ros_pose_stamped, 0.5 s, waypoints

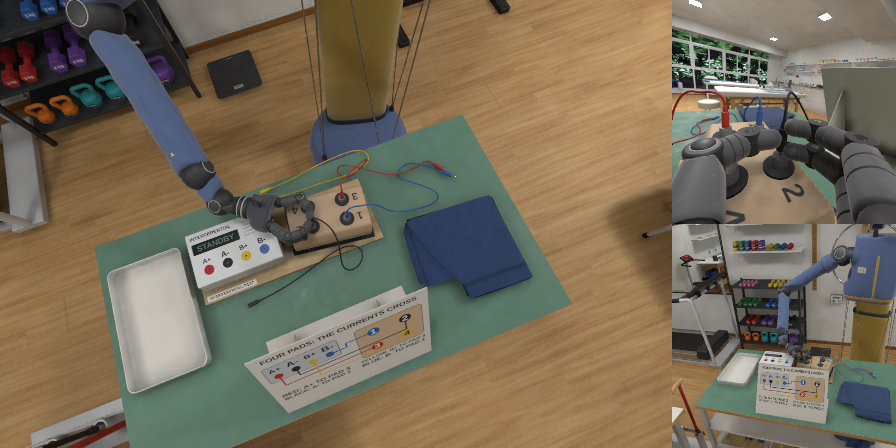R 737 -233 140, 33 94 -1, 94 -33 6, 2, tips 0 -15 159, 15 10 161, -15 11 160. Base. Camera 1032 -166 1047, -30 0 -95, 9 100 -3
pose: {position: {x: 0.7369, y: -0.2326, z: 0.1399}, orientation: {x: -0.567, y: -0.428, z: -0.585, w: 0.391}}
gripper: {position: 0.0025}
thumb: {thumb_x: 0.0000, thumb_y: -0.0147, thumb_z: 0.1592}
index: {index_x: 0.0152, index_y: 0.0099, index_z: 0.1612}
middle: {middle_x: -0.0152, middle_y: 0.0106, middle_z: 0.1601}
base: {forward: 0.0000, left: 0.0000, turn_left: 0.000}

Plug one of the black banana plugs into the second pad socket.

pose: {position: {x: 0.7353, y: -0.2332, z: 0.1344}, orientation: {x: -0.569, y: -0.430, z: -0.583, w: 0.390}}
gripper: {position: 0.0000}
thumb: {thumb_x: 0.0000, thumb_y: 0.0020, thumb_z: 0.1481}
index: {index_x: 0.0152, index_y: -0.0052, index_z: 0.1520}
middle: {middle_x: -0.0152, middle_y: -0.0025, middle_z: 0.1520}
